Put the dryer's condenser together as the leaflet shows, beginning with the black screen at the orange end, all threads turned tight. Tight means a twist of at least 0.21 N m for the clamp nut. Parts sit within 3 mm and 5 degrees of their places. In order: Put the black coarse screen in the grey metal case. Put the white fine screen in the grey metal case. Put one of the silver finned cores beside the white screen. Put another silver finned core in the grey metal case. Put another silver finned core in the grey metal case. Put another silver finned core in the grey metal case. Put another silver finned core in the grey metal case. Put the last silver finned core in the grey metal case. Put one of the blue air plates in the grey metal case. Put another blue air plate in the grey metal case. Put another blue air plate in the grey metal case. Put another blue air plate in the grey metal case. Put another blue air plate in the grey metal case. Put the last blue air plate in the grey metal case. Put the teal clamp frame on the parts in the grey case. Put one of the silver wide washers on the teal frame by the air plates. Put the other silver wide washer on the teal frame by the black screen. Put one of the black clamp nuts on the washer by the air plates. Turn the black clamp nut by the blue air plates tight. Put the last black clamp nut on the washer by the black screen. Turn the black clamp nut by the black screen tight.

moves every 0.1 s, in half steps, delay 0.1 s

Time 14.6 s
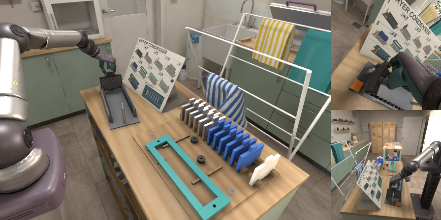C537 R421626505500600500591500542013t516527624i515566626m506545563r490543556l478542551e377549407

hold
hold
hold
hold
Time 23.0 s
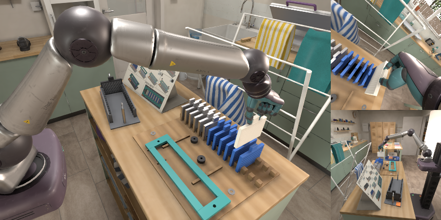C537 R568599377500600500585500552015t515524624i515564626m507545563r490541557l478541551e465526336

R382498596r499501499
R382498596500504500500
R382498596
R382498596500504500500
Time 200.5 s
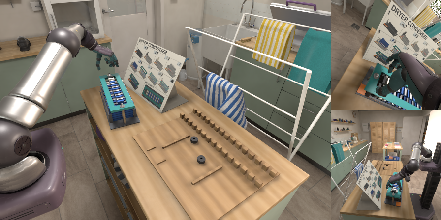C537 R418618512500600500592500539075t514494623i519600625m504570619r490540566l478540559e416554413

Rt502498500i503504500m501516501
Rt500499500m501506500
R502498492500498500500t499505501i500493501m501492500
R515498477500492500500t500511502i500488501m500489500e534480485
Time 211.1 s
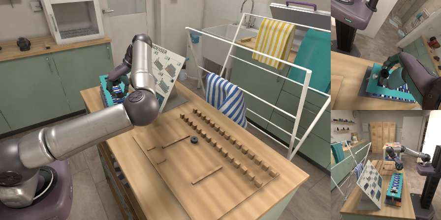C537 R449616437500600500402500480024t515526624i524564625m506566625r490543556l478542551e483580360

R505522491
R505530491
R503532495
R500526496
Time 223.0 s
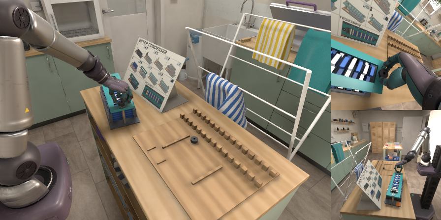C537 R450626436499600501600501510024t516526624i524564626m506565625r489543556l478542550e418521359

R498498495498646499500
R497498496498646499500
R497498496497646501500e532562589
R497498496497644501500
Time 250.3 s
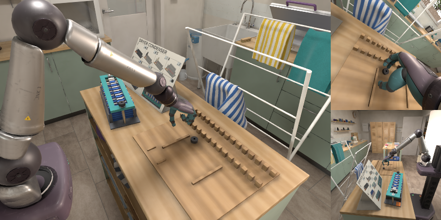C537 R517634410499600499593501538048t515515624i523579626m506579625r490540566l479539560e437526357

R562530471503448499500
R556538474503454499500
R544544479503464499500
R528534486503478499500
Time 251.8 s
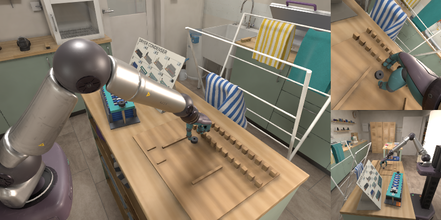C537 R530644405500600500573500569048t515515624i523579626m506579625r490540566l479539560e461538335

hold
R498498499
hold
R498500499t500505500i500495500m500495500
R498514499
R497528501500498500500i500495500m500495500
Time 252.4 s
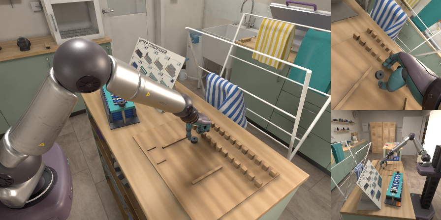C537 R530644405500600500573500569046t515516624i523578626m506577625r490540566l479539560e461538335

R497538501t500504500i500495500m500495500
R497538501i500494500m500495500
R498526499t500503500i500494500m500495500
Rt500503500i500494500m500495500
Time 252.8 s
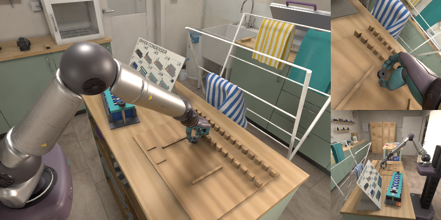C537 R530649405500600500572500569034t515522624i523570626m506570625r490540566l479539560e464540336

Rt499504500i500494500m500495500
Ri500494500m500495500
Rt500503499i500498499m500499499
Rt501510498i500496498m500497498r500501498l500501498
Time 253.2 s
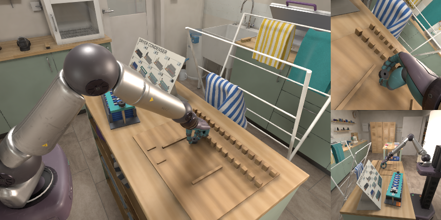C537 R530651405500600500572500569027t515523624i524564626m506565626r490540566l479539560e464541337

Rt502517496i499494497m500494497r500500497l501500497
Rt502517496i499493498m500493497l501500497
Rt502517496i499492498m500492497r500500497l501500497
Ri499491498r500500497
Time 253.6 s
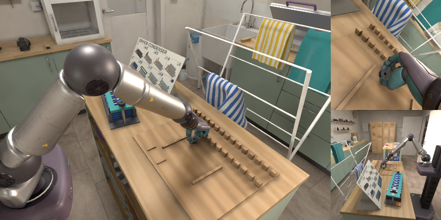C537 R530651405500600500572500569024t515525624i524564625m506565625r491540563l479539557e464541337

Rl500500498
R499496497r500500497l500500498
hold
Rr499501497l500501498
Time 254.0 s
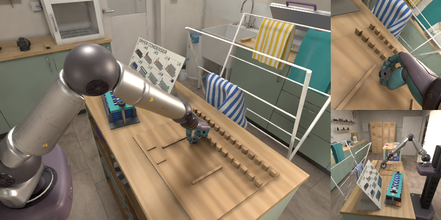C537 R530651405500600500572500569024t515525624i524563625m506565625r491540559l479539554e464541337

hold
hold
R494470503500496500500t502517496r500501499l500501499
R484444507500490500500
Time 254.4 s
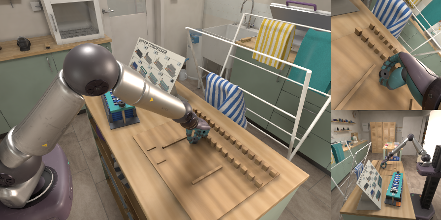C537 R530651405500600500572500569024t515525624i524563625m506565625r490541557l479540552e464541337

R468422516500476500500
R452418524500462500500r500501499l500501499e492494429
R442426530500452500500e504506424
R438438532500448500500
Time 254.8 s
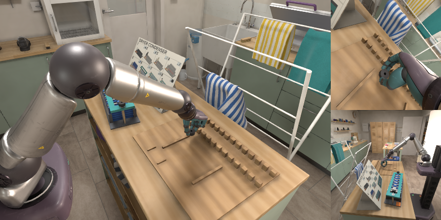C537 R525640408500600500562500578024t515525624i524564625m506565625r490542556l478542551e462539331

R436450533500446500500
R437456535502446501500
R435460535502446501500
R435462535502446501500t503516495i498491497r500501500
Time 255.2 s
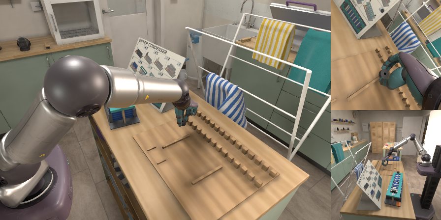C537 R515632413500600499537500593024t515525624i524563625m506565625r490542556l478542551e463541321

R435464535502446501500
R434464536500446500500
R434466536500446500500
R435464535500446500500
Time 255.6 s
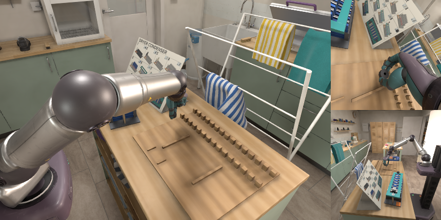C537 R505627419501600500509500600024t517525624i524564625m506565625r490543556l478542551e467545317

R435466535502446501500
R435464535502446501500
R434466536499446502500
R435468535499446502500
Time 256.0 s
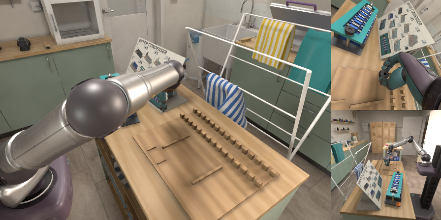C537 R495621425501600500480500598024t517525624i524564625m506565625r490543556l478542551e471550318

R435472535500446500500
R435476535500446500500
R435482535500446500500e528534548
R435486535500446500500
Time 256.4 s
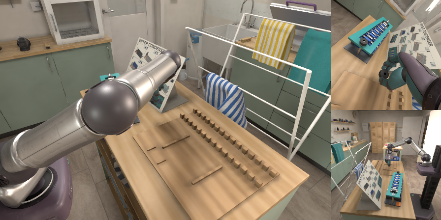C537 R485617430501600500452500588024t517525624i524564625m506565625r490543556l478542551e474553323

R435490535500446500500
R435494535499446502500
R433496534499446502500
R433498534499446502500
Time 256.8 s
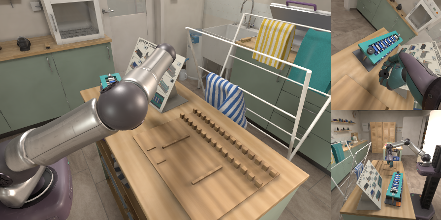C537 R475616436500600500429500570024t517525624i524564625m506565625r490543556l478542551e478558332

R435498535500446500500t501517496m500493498
R436498533500448500500
R442498530500454500500
R451498525500462500500
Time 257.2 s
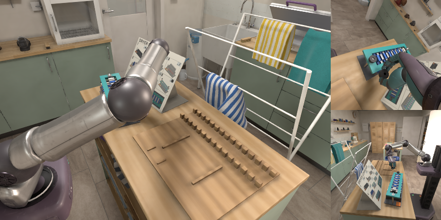C537 R465616442500600500412500547024t516525624i524564625m507565625r490543556l478542551e480562343

R468498516500474500500
hold
hold
hold
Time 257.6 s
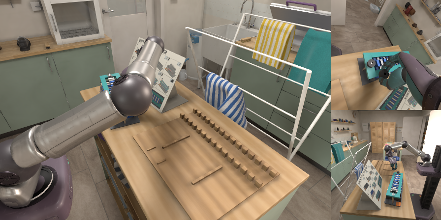C537 R460616445500600499406501534024t516525624i524564625m507565625r490543556l478542551e479564351

R497498496
hold
B500501500
B499506500
B498516500
B497528500
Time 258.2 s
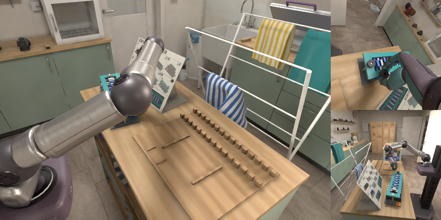C537 R460616445500600500406500534024t516525624i524564625m507565625r490543556l478542551e479564352

B497539500
B496548500
B495556500
B494561500
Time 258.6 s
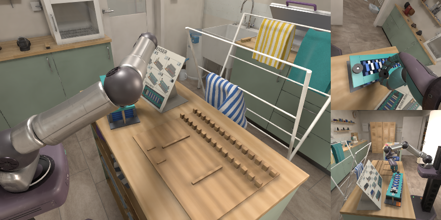C537 R452616458500600500406500534024t516525624i524564625m507565625r490543556l478542551e471564365

B494565500
B494567500
B494567500
B494564501
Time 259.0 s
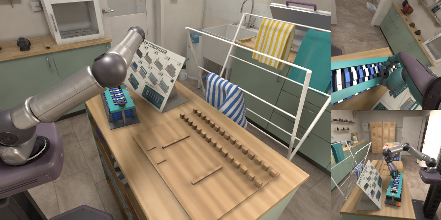C537 R437616481500600500406500534024t516525624i524564625m507565625r490543556l478542551e456564388

B494560501
B495554500
B496545500
B497535500
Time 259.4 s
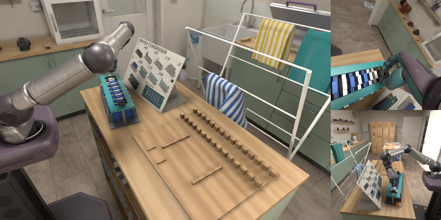C537 R423616504500600499406501534024t516525624i524564625m507565625r490543556l478542551e442564410

B498525500
R500498496502500501500 B499514500
hold
hold
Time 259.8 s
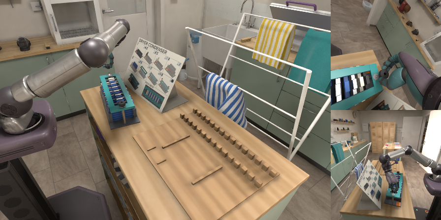C537 R417616514500600499406501534024t516525624i524564625m507565625r490543556l478542551e436564420

hold
hold
hold
hold
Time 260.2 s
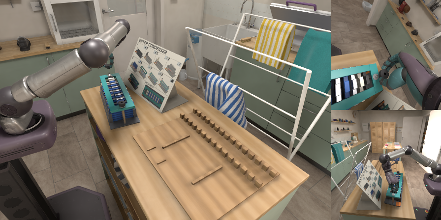C537 R417616513500600500406500534024t516525624i524564625m507565625r490543556l478542551e436564420

hold
R499510493
R500522488
R500530488
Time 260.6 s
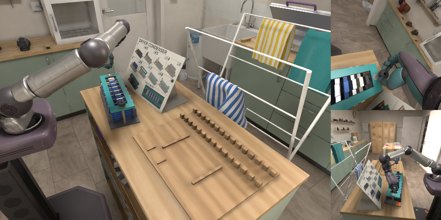C537 R417617514500600500406500534024t516525624i524564625m507565625r490543556l478542551e436564420

R500530491
R498526495
R499522497
R499522497
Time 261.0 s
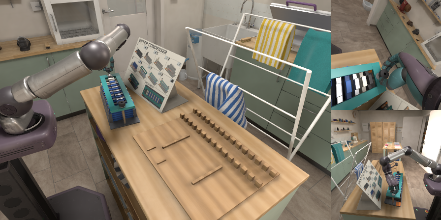C537 R417621513500600500406500534024t516525624i524564625m507565625r490543556l478542551e437566419

R499524497
R499520497
hold
hold
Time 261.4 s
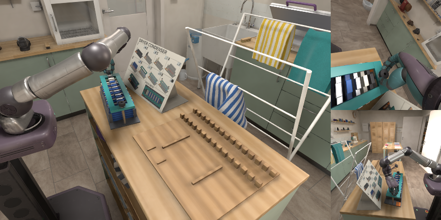C537 R417625513500600500406500534024t516525624i524564625m507565625r490543556l478542551e438567419

Rt500516495
hold
hold
hold
hold
R500500496
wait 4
R501500498500546500500t501519495i498490497m499491497
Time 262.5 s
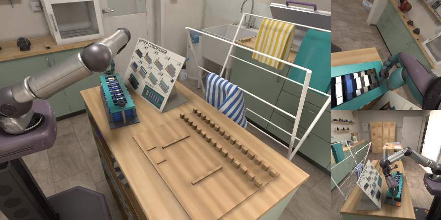C537 R417625513500600500406500534024t516525624i524564625m507565625r490543556l478542551e438568419

R501500498500590500500t502524493i498488496m499489495
R501498498500628500500m499488495
R501500498500644500500i498487496e423368420
R503500499500648500500
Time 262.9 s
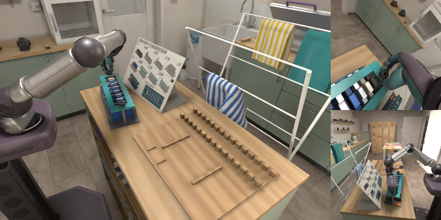C537 R417625513500600499430501571023t516526624i524564625m506565625r490543556l478542551e436560411

R503502499503646499500
R504500497503630499500
R505500496503612499500
R505500496503596499500
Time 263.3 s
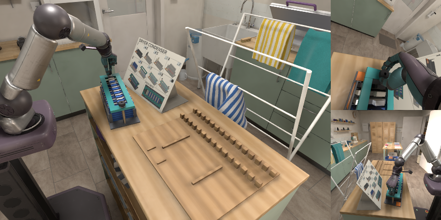C537 R417626513500600498497502600023t515526624i524563625m506565625r490543556l478542551e415536408

R506500494503588499500
R506500494504582497500e356452564
R506498494501578498500
R504498493501576498500
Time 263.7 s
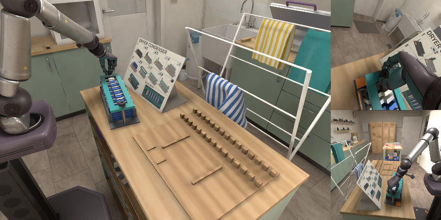C537 R417626513499600500542501591023t516526624i524563625m506565625r490543556l478542551e391523417

R504498493501580498500
R504498493501594498500
R506498494499608497500
R507500492499626497500
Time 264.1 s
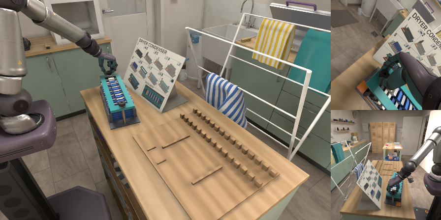C537 R417626513498600500577501564023t516526624i524563625m506565625r490543556l478542551e376521425

R505498491499638497500
R505498491499648497500
R503498490497652496500t501525492m500490497
R500500491497654496500
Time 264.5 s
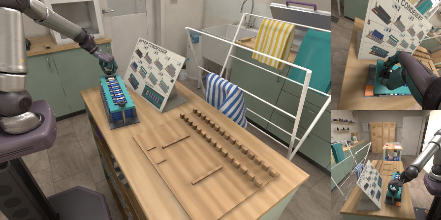C537 R418626513499600501600502496023t517525624i524563625m506564624r490543556l478542551e370524437

R500500491497654498500e516572610
R499500490498652499500e530578602
R498500492497652501500
R498500492497652501500
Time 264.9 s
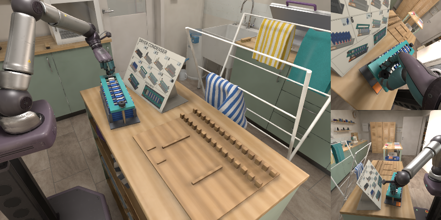C537 R418626513500600502565501424023t515524624i524562625m507564625r490543556l478542551e372534453

R497500494497652501500i498490497m499491496
R497500494497620501500
R497498494497576501500t504527492
R498498495499536502500
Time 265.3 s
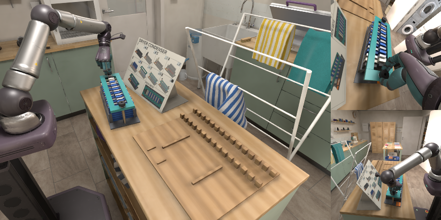C537 R418626512501600501497501400023t514524624i523562625m506564625r490543556l478542551e379545464

hold
hold
hold
R498500495
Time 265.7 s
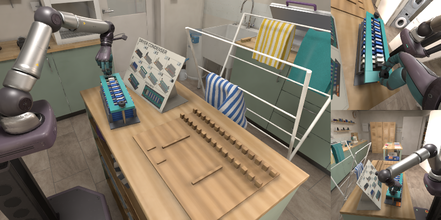C537 R418626512500600500487500401023t515525624i523562625m506564625r490543556l478542551e381547465

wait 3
R498498495500496500500t503519495i499493498m500493498
R498498495500492500500t501506499i500498499m500498499
R498498495500482500500t500499500i500501500m500501500
R500500496500468500500t500497500i500503500m500504500
R499500497500436500500t500496500i500507500m500506500
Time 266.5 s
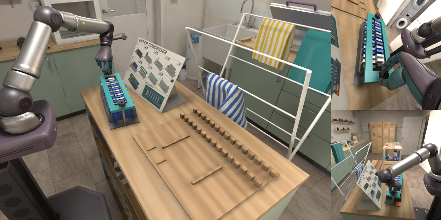C537 R418626512501600501491501400026t515523625i524563625m506565625r490543556l478542551e380546465

R499500497500402500500t500494500i500511500m500508500r500499502l500499501
R498498499500376500500i500508500r500498506l501498505
R498496499498362499500t500499500r500499504l500498504e461432435
R500496500498356499500t500503500r500499503l501499506
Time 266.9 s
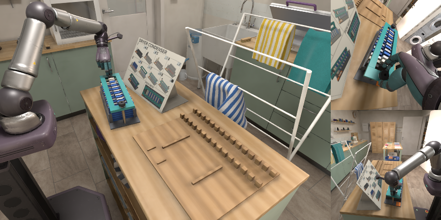C537 R418626512500600501533501405041t515517624i524573625m506573625r490542558l478541552e375541461

R499496502499354497500r500498504
R497496501501354498500l501499504
R495496502501354498500r500500502l500500502
R496498500500354500500t500502500r500500502l500500501
